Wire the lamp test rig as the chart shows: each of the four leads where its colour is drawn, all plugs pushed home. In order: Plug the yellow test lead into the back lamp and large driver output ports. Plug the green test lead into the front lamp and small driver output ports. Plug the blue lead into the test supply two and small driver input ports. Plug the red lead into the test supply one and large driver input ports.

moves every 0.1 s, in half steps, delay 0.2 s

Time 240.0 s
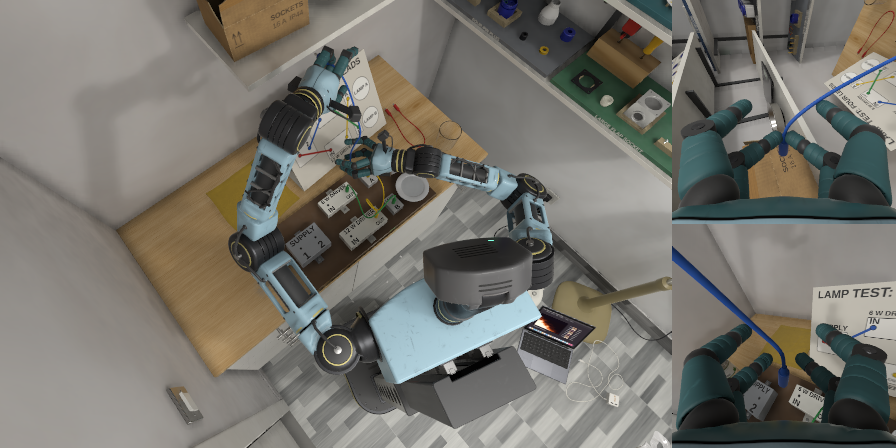C569 R511730387406527523530528591066t519459631i519541631m481522631r481477631e634741363 L506648387539534586478594473066t519541631i519459631m481491626r481509626e462696312

hold
hold
hold
hold
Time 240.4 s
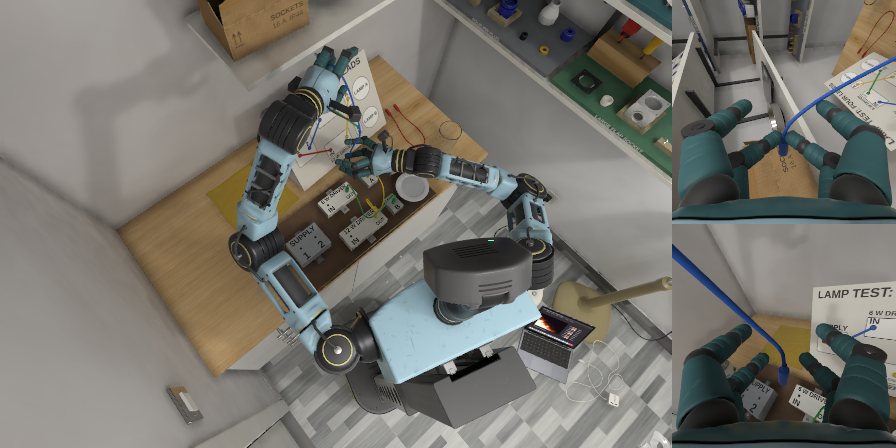C569 R511730387406527523530528591066t519459631i519541631m481525631r481474631e634741363 L506648387539534586478594473066t519541631i519459631m481491626r481509626e462696312

hold
hold
R511498493
R520498491
hold
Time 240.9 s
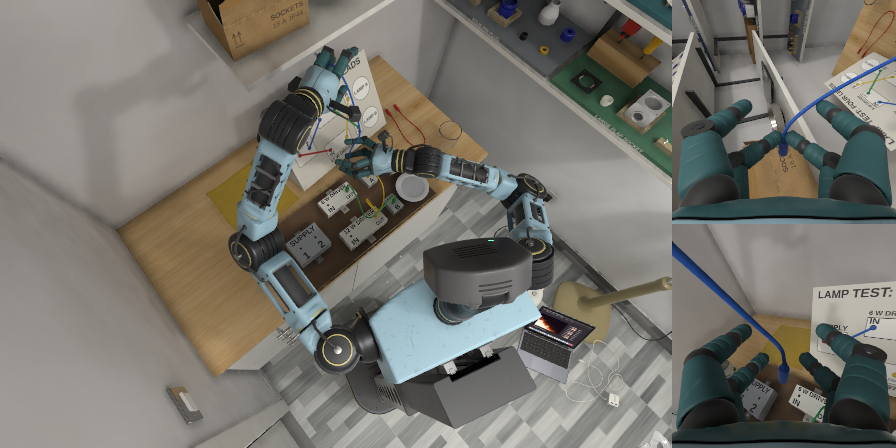C569 R511730386406527523530528591066t519459631i519541631m481526631r481474631e634741363 L505648387539534586478594473066t519541631i519459631m481491626r481509626e462696312

hold
R502500497
hold
hold
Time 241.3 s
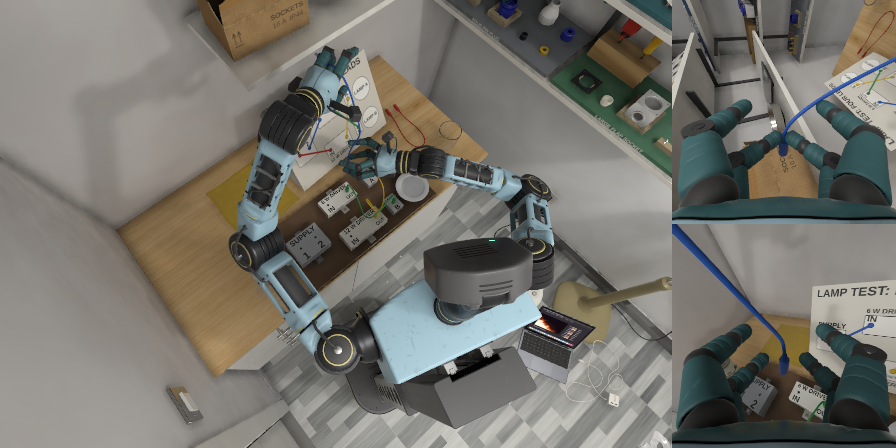C569 R514730386406527523530528591066t519459631i519541631m481526631r481474631e636741362 L506648387539534586478594473066t519541631i519459631m481491626r481509626e462696312

R498498499
R497498498
hold
hold
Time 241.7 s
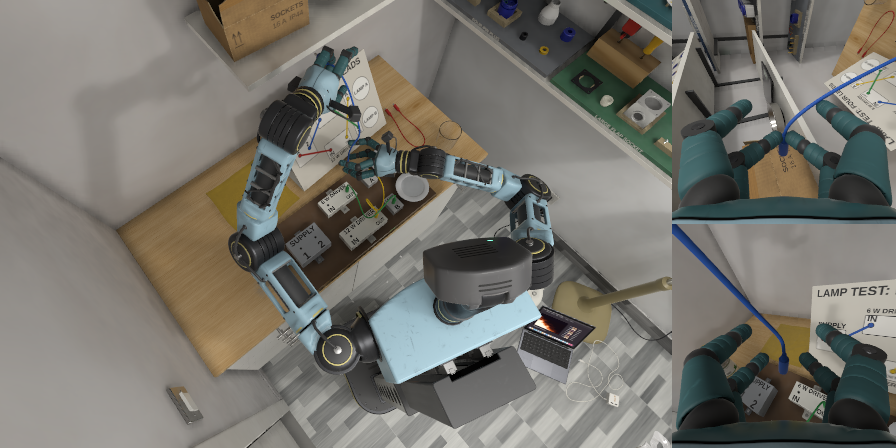C569 R513730386406527523530528591066t519459631i519541631m481526631r481474631e636741362 L505648388539534586478594473066t519541631i519459631m481491626r481509626e462696312

hold
R498498499
R496498499
hold
hold
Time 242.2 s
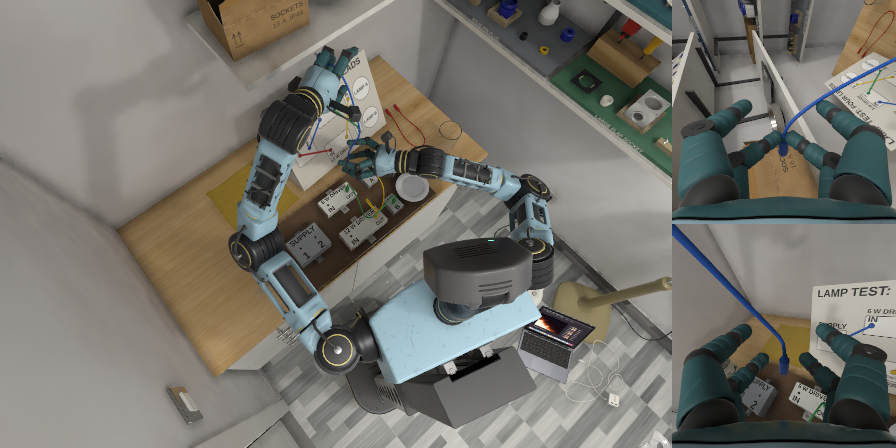C569 R513730386406527523530528591066t519459631i519541631m481526631r481474631e636741362 L506648387539534586478594473066t519541631i519459631m481491626r481509626e462696312

R500500497
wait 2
Rm500492501r500508501
Rm500484496r500516496
Rm500484495r500516495
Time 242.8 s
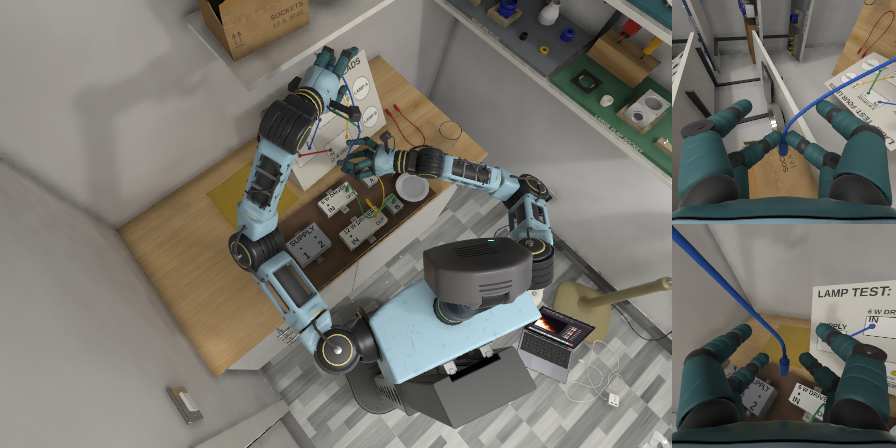C569 R512730386406527523530528591066t519459631i519541631m481526631r481474631e635741363 L506648387539534586478594473066t519541631i519459631m481491626r481509626e462696312

Rm500484494r500516494
Rm500485493r500515493
Rm500485493r500515493
Rm500486492r500514492
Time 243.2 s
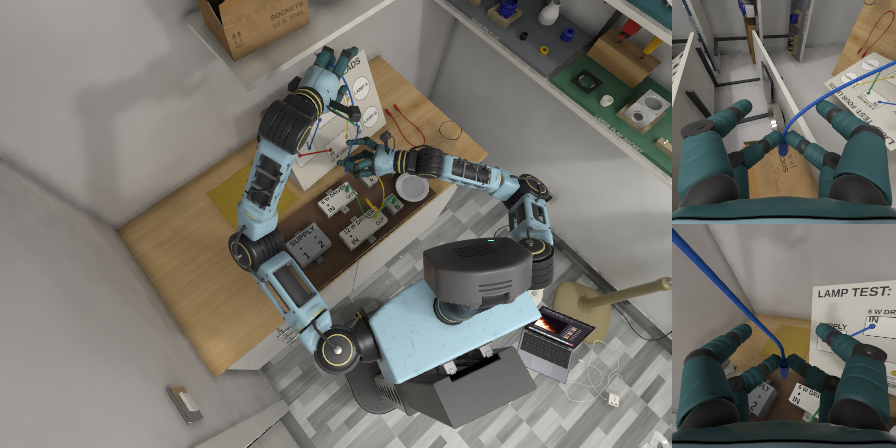C569 R512730386406527523530528591066t519459631i519541631m481510627r481490627e635741363 L506648387539534586478594473066t519541631i519459631m481491626r481509626e462696312

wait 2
R505496494506500499500 L496508492498500496500
R509494489512498497500m500486493 L491522483496502492500
R515494481522494495500 L479546468494504485500
R517496472530492491500 L470570458490508477500
R507512472530496488500 L463588450488508467500
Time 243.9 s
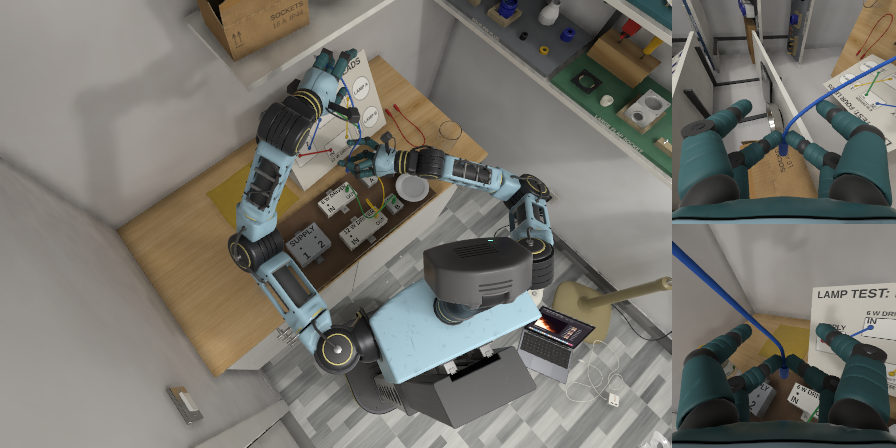C569 R513730386407526524530525592066t519459631i519541631m481509627r481491627e636741362 L505650387540534585480594472066t519541631i519459631m481491626r481509626e461698311

R490528477527502486500 L461600446485508460500
R474542487516508487500 L464608446482508455500
R465548495504512488500e455526502 L465610447479506453500
R463552501497514490500 L469612450479504450500
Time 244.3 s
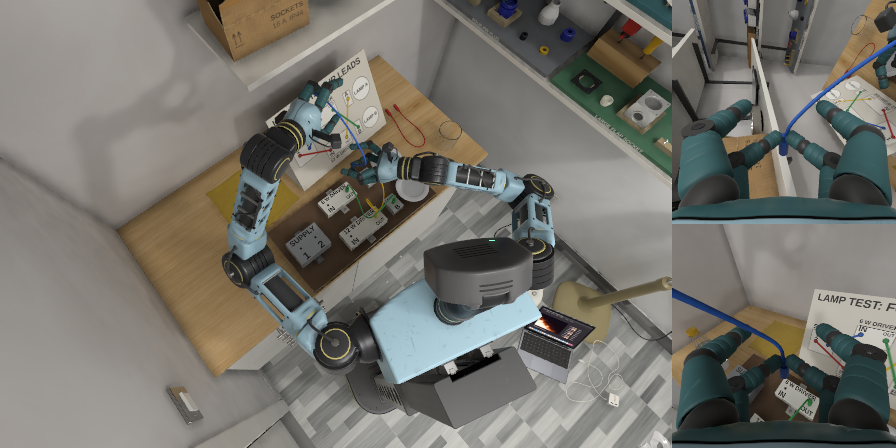C569 R515732382408529526529506595066t519459631i519541631m481509627r481491627e637741362 L499664379549531582496594467066t519541631i519459631m481491626r481509626e454715305

R463554504496516492500 L472614452479502450500
R466556504496518492500 L476616453478498447500
R469556504498520493500 L478616454477496449500
R472556503499520494500 L480616458475492447500
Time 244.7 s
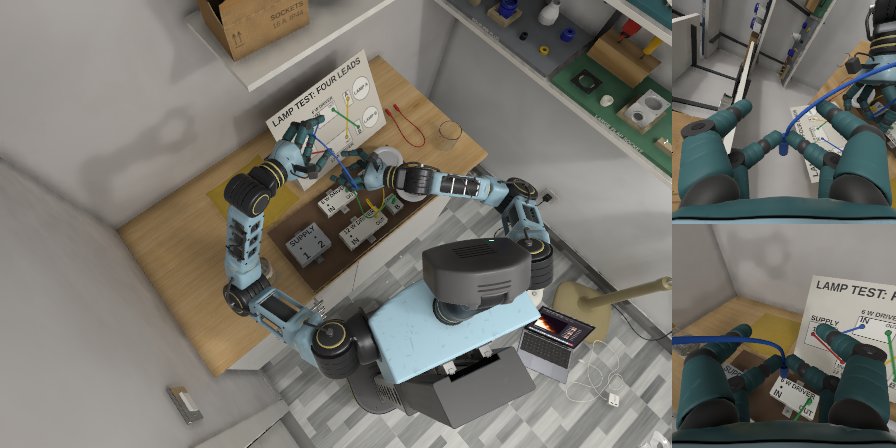C569 R508741382412534534537503593066t519459631i519541631m481509627r481491627e629746362 L493684370559523577523587456066t519541631i519459631m481491626r481509626e451737292

R476556501501520498500 L481618459475490447500
R480554499503520500500e468536472 L484620462474486449500e571590398
R484552498506518502500 L486620466475484452500e581580401
R487548497506518502500 L488620467473480453500
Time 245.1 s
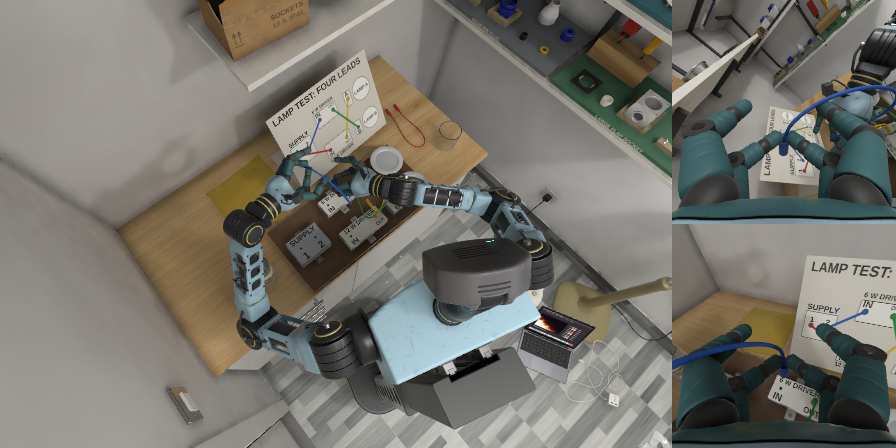C569 R502751383418538543548502588066t519459631i519541631m481509627r481491627e621753358 L489704362562514577551568447066t519541631i519459631m481491626r481509626e457757273

R490546497508518503500 L491622470473478453500
R492546497508518503500 L492622471474478456500
R494546495508518503500 L494622475473478460500
R494544495508518506500 L497622478473476463500
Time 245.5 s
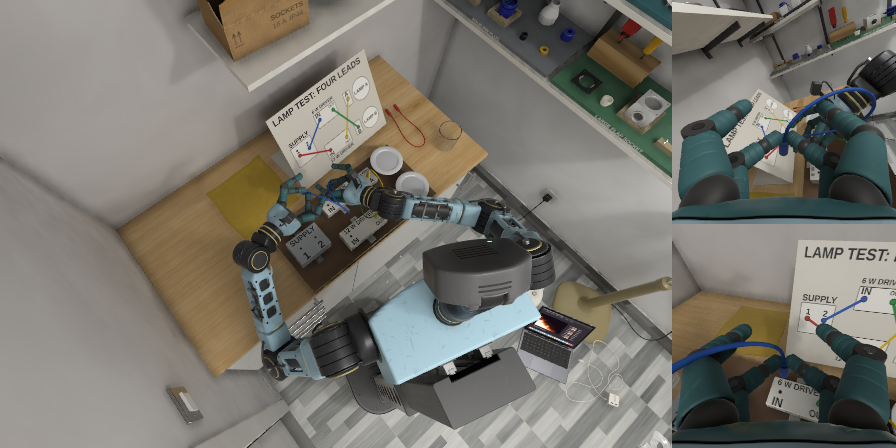C569 R499760384423535553557500582066t519459631i519541631m481509627r481491627e616760352 L486726357556509582574540446066t519541631i519459631m481491626r481509626e473770255

R495544496508518506500e481528462 L499622482473476466500
R495544496508516506500 L504622485474476469500
R497544495508516506500 L507620491474478474500
R497546495506512505500 L514614496479482481500
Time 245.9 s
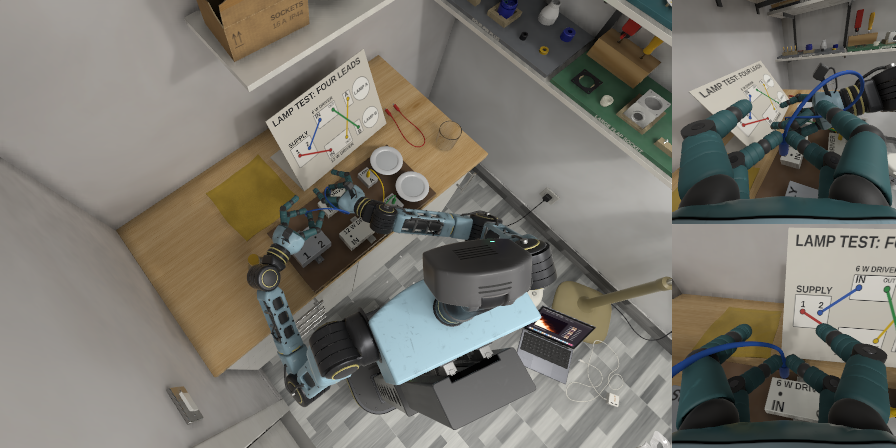C569 R498768383428531562565498576066t519459631i519541631m481509627r481491627e612766345 L484745353547509588586515452066t519541631i519459631m481491626r481509626e489774241

R497546495506510505500 L516606500484486488500e552500485
R495538496505508504500e485520460 L516580502
R498528496e487518462 L512554504
R500514497 L508526503498500499500
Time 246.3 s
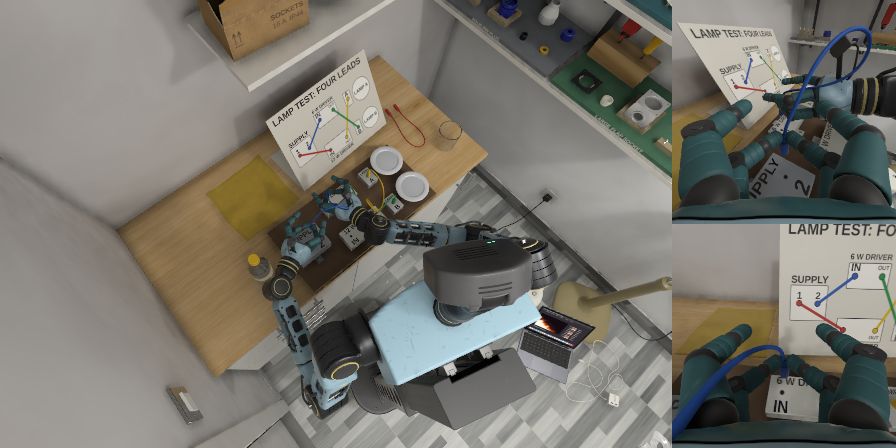C569 R497777383433525570572497570066t519459631i519541631m481509627r481491627e610770339 L486769352537516592593494464066t519541631i519459631m481491626r481509626e500773234

hold
hold
hold
hold
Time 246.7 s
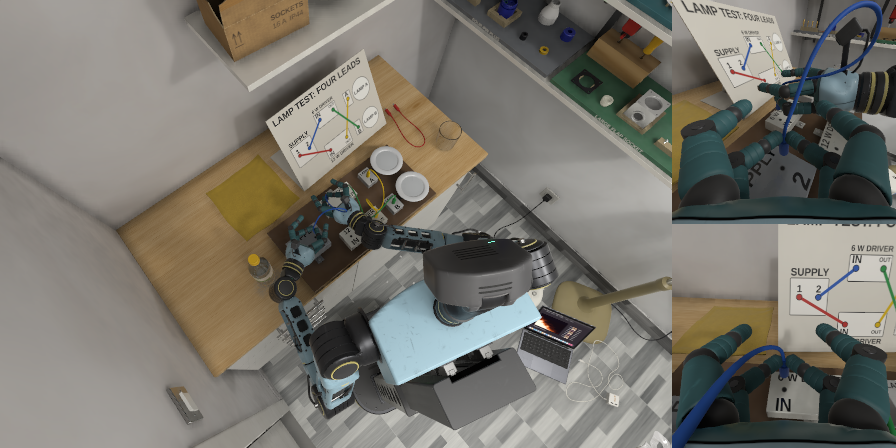C569 R496781383434524572573497568066t519459631i519541631m481509627r481491627e608772334 L487776353536516592593492465066t519541631i519459631m481491626r481509626e503774235

hold
R503498500
R504498501 L504498498
hold
R503498500
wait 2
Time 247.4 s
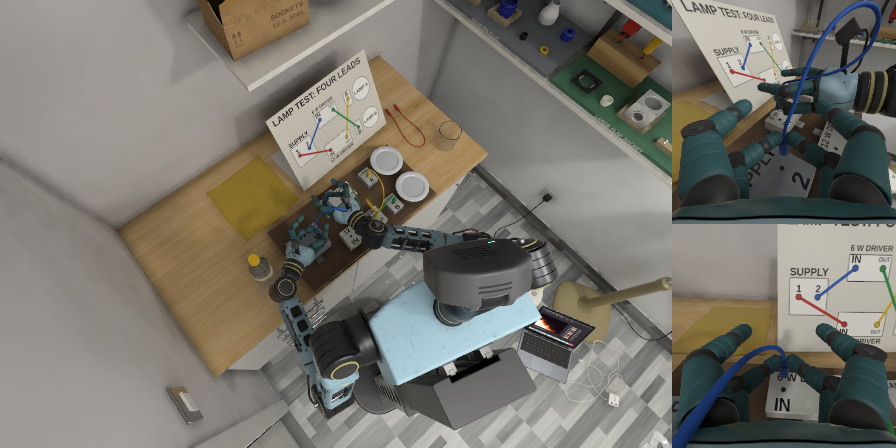C569 R496781383434524572573497568066t519459631i519541631m481509627r481491627e608772334 L487776353536517592593492465066t519541631i519459631m481491626r481509626e503774235

R508514493498502499500e502508481 L502514491497500508500
R513528487e506514464 L503528487493500515500
R513526487497502500500e506514467 L503526487494500513500
R507514491e502508481 L502514494497500508500
R503508500 L503508500
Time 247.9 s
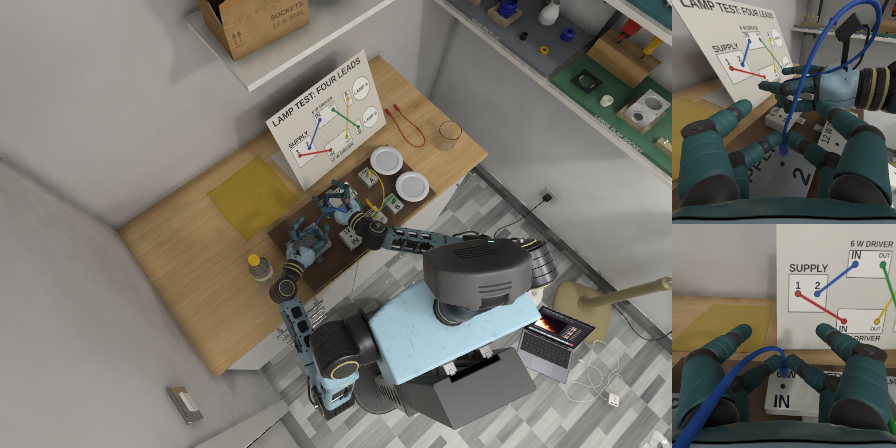C569 R497783382435525572574497568066t519459631i519541631m481509627r481491627e609773331 L487779352535520591594495465066t519541631i519459631m481491626r481509626e503773233

R499508502 L502508504
R498508503 L505510504
R499508502 L505508504
R500508500 L506508502
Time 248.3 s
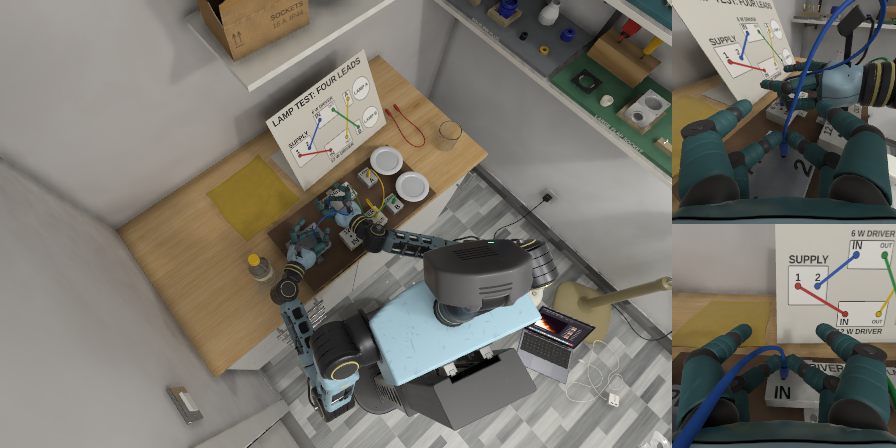C569 R498785382435525572574498567066t519459631i519541631m481509627r481491627e609774329 L487781352535522591594497465066t519541631i519459631m481491626r481509626e503773233

R500508500e494504488 L503508502
R500510500e495506481 L502510501
R503514500e496506479 L501512498
R503514500e498504486 L501512498
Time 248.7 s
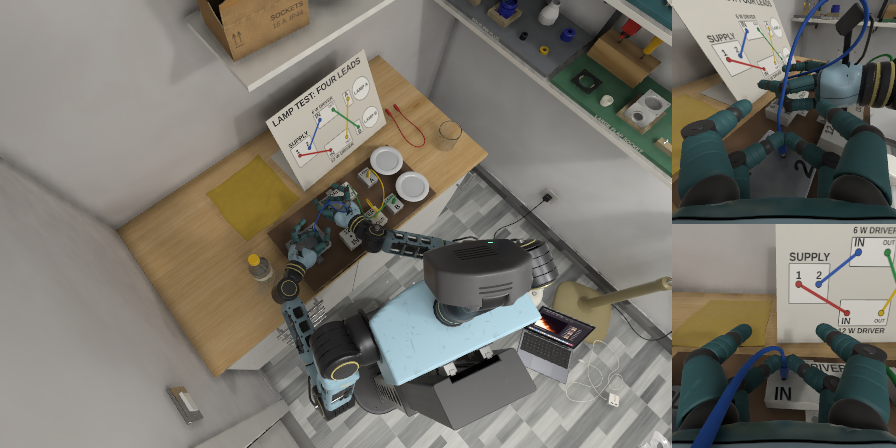C569 R497787382435525572574498567066t519459631i519541631m481509627r481491627e608774328 L488783352535522591594498465066t519541631i519459631m481495625r481506625e503773234

R499500502500500500500 L500500500500500500500
R498500503 L499500502
hold
hold
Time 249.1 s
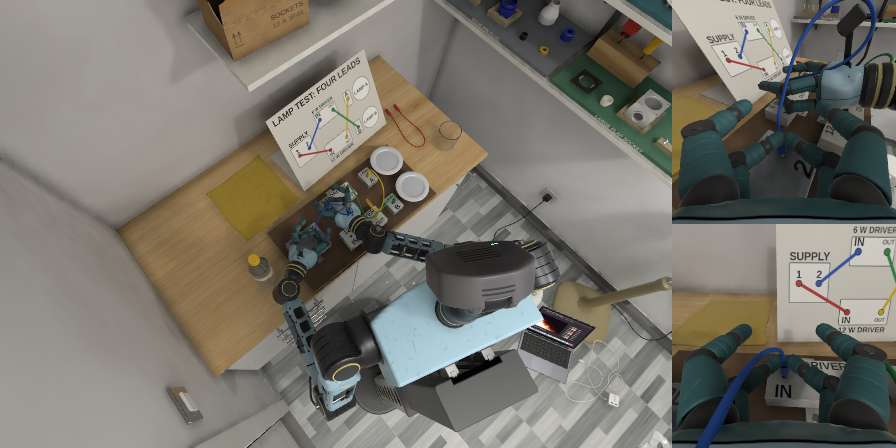C569 R498787382435524572574498567066t519459631i519541631m481509627r481491626e607775325 L488783352534521591594498465066t519541631i519459631m481494625r481506625e503773234

hold
hold
hold
hold
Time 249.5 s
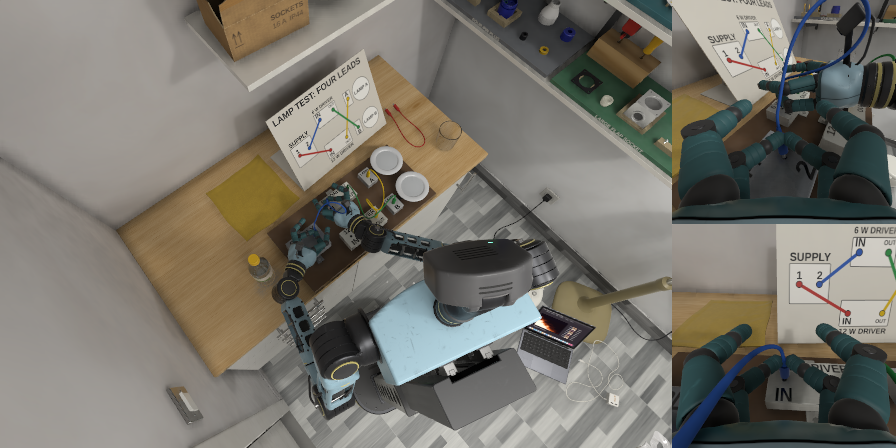C569 R497787382435524572574498567066t519459631i519541631m481509627r481491626e607775325 L488783353534521591594498465066t519541631i519459631m481494625r481506625e503773234

hold
hold
R503502500 L501502496
L499502494
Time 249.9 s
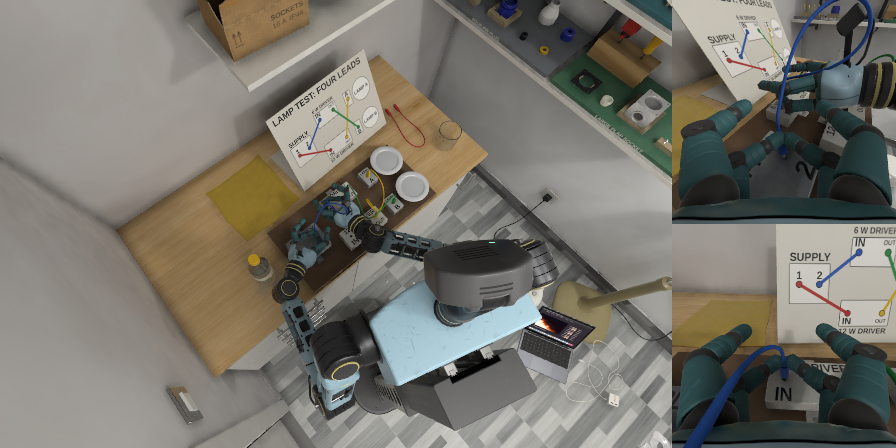C569 R497787382435524572574498567066t519459631i519541631m481509627r481491626e607775325 L488783353534521591594498465066t519541631i519459631m481494625r481506625e503773234

R506502499 L499502492
R506504499 L499502492
hold
R503502500 L501502496
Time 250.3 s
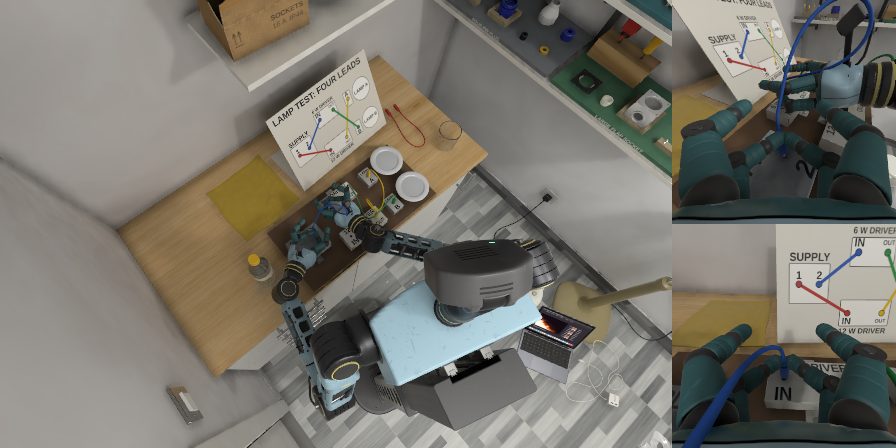C569 R497787382435524572574498567066t519459631i519541631m481509627r481491626e608775325 L487783352534521592594498465066t519541631i519459631m481494625r481506625e503773234

hold
hold
hold
Lm500485505r500515505
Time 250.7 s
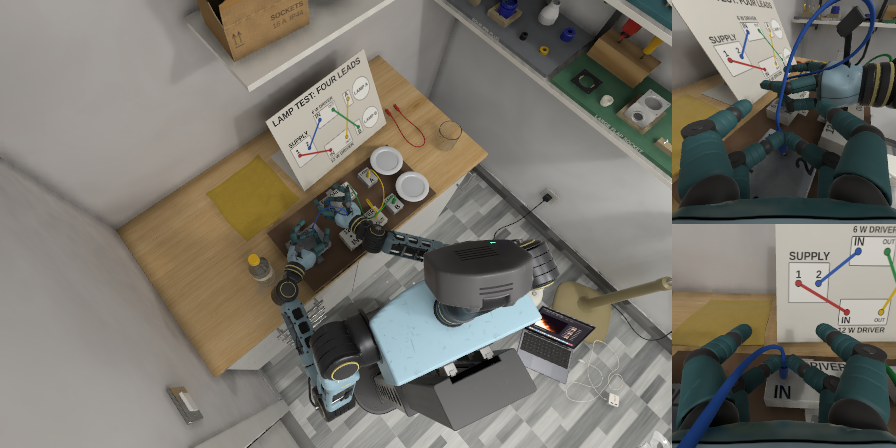C569 R498787382435524572574498567066t519459631i519541631m481509627r481491626e608775325 L487783351534521591594498465066t519541631i519459631m481494625r481506625e503773233

Lm500484505r500516505
Lm500484505r500516505
Lm500484503r500512503
Lm500489502r500507502
